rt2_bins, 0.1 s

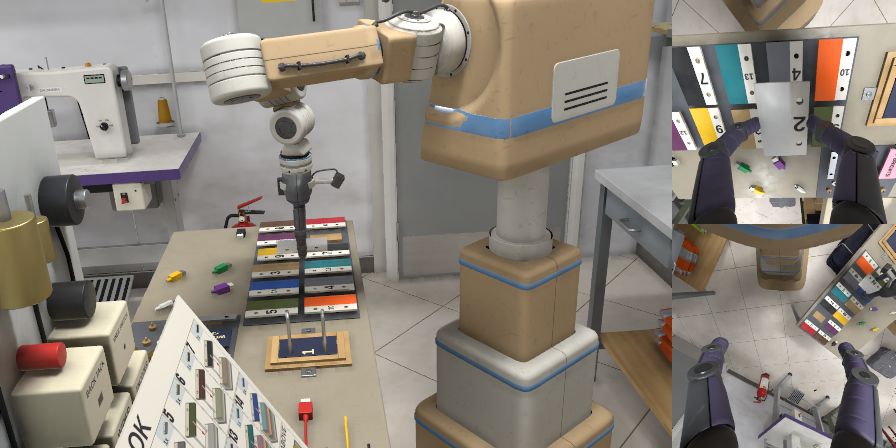R 283 31 527, 0 0 -100, 0 100 0, 126, tips 0 -74 146, 0 74 147. L 198 407 103, 1 -1 -100, -82 58 -1, 50, tips 0 33 146, 0 -33 146. Base. Camera -804 1058 623, 75 -55 -38, -61 -79 -6

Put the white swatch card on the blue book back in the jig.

0 128 128 128 128 128 128 0 128 128 128 128 128 128 112 144 131 128 128 128 184 128 128 128 128 128 128 128 128 128
